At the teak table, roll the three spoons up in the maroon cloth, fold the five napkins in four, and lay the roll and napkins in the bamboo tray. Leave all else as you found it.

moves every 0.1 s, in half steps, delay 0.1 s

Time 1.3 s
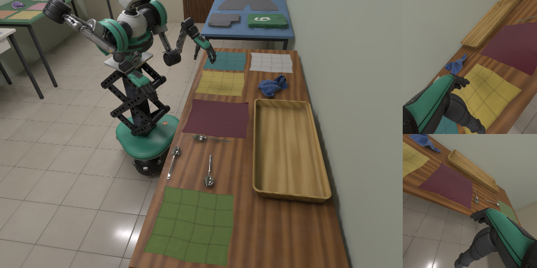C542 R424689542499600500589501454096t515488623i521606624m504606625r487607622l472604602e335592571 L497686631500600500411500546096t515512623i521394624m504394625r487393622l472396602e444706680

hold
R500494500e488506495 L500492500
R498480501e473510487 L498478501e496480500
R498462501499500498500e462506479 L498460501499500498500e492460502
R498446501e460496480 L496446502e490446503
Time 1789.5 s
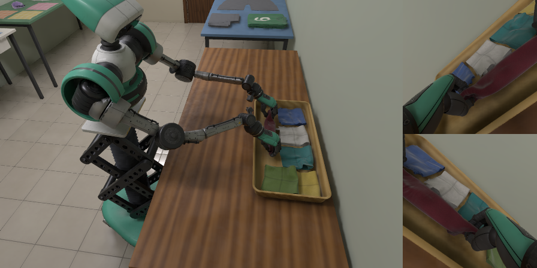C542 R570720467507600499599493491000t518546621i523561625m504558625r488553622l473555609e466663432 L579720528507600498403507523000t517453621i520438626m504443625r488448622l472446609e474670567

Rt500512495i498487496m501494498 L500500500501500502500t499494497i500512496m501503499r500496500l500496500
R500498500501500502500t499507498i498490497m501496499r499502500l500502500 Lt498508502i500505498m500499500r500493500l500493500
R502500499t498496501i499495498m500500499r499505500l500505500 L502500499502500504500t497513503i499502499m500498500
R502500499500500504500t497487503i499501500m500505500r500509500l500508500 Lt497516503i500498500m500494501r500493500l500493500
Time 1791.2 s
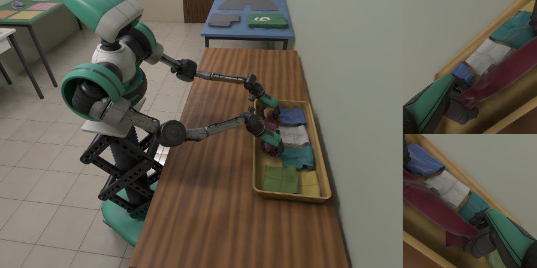C542 R570720467504600500600496491032t515523624i521571625m504571625r487571622l472574609e467661434 L580720528504600499403504523033t515477625i521429625m504429626r487428622l472427609e476669565

Rt500496500i500503500m500503500r500503500l500503500 Lt500503500i500497500m500497500r500497500l500497500
R502498499m500503500 Li500497500l500497500
hold
Rt501498500i500502500m500502500r500502500l500502500 Lt500502500i500498500m500498500r500499500l500498500
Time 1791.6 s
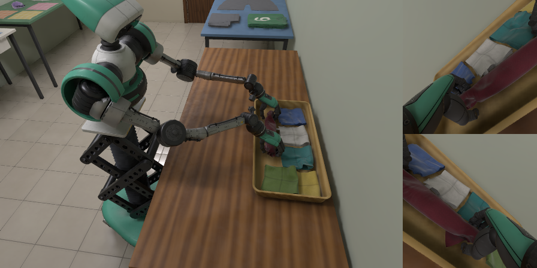C542 R571720467504600500600496491039t514520624i521574625m504574625r487574622l472577609e467661434 L580720528504600499403504523039t515480624i521426625m504426626r487425622l472424609e476669565

Rt501497500i500504500m500503500r500503500l500503500 L500498500t500504500i500497500m500496500r500497500l500497500
Ri500503500m500503500
Rt500498500
R500498500i500501500r500501500 L500498500i500499500l500499500
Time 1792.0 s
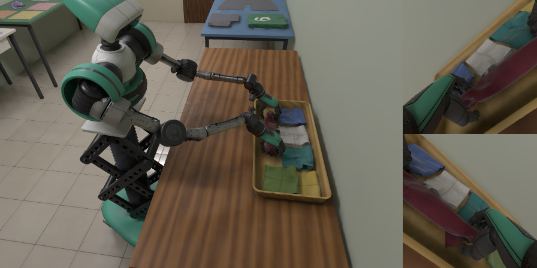C542 R571720467504600500600496491045t515517624i521577625m504577625r487577622l472579609e467661434 L580719528504600499403504523046t515484624i521423625m504423626r487423622l472421609e476669565

R500492500t500499500 L500494500
R498486501m500501500r500501500l500501500 L500488500i500499500r500499500l500499500
R498478501 L500478500
R500474500499500498500t500499500i500501500r500501500 L500470500t500501500i500499500m500499500l500499500
R499466498 L500464500
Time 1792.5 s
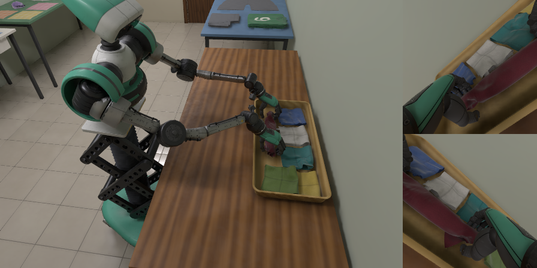C542 R570717467504600500600496491046t515516624i521578625m504578625r487578622l472580609e467661433 L580717528504600499403504523047t515484624i521422625m504422626r487422622l472420609e476668565

R500462500t500499500m500501500r500501500l500501500 L498464501r500499500
R500460500 L500460500499500498500
R500460500t500499500 L500462500t500501500i500499500l500499500
R500464500499500498500 L500464500
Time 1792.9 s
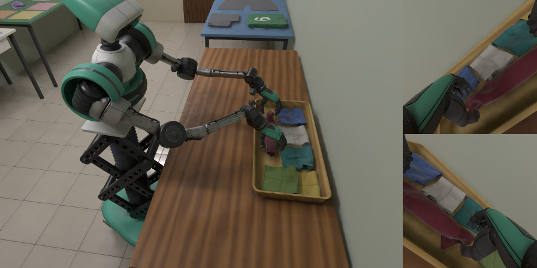C542 R571710467505600500599495491048t515515624i521578625m504579625r487579622l472581609e468660431 L580710528504600499403504523048t515485624i521422625m504421626r487421622l472419609e477667567

R499470498t500499500i500501500r500501500l500501500 L500470500m500499500r500499500
R500478500 L500476500
R500484500 L500484500
R499492503 L500492500501500497500
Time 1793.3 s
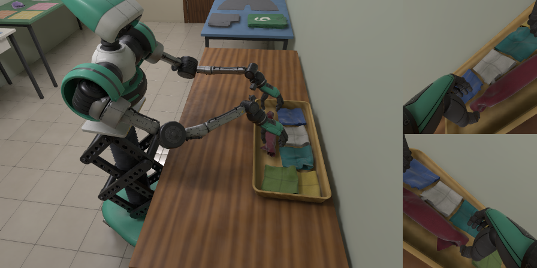C542 R571704466506600499599494491049t515515624i521579625m504579625r487579622l472582609e468659429 L581704528505600499403505523050t515485624i521421625m504421626r487420622l472419609e477666568

R498496501
L498500501
hold
hold
